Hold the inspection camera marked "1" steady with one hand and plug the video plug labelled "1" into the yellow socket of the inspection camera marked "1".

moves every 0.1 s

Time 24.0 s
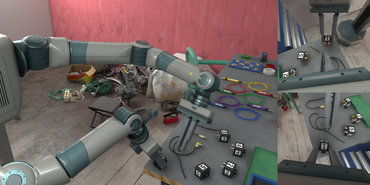C528 R521672438541587527555500416039e424631372 L539665447463586465430500572009e501600528

L486511491500519500500e507503475
L486509491500516500500e506503478
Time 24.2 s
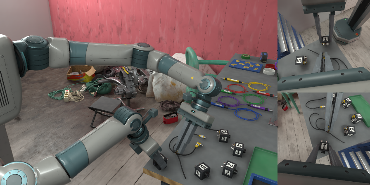C528 R521672438541587527555500416039e424631372 L537667445459586469439500579009e502601524

L485506491500511499500
L485504491500507499500
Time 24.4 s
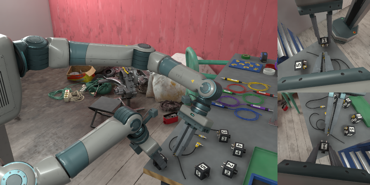C528 R521672437541587527555500416039e424631372 L535669444457586472445500584009e503601522

L489502494
L493500496500501500500
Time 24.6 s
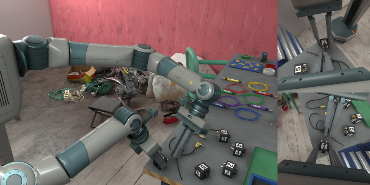C528 R521672438541587527555500416039e424631372 L533669443457586473447500585009e503601522

hold
hold
